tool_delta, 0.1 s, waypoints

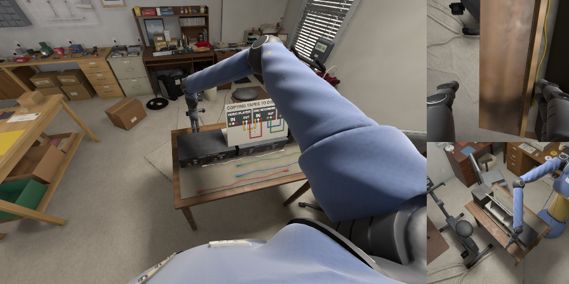R -143 733 814, -3 99 15, 22 15 -96, 152, tips 0 -92 176, 15 91 178, -15 91 178. Base. Camera 805, 0 75 66, 100 0 0

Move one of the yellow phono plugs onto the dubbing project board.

R501501511500500500500t500500500i500500500m500500500 B500500499
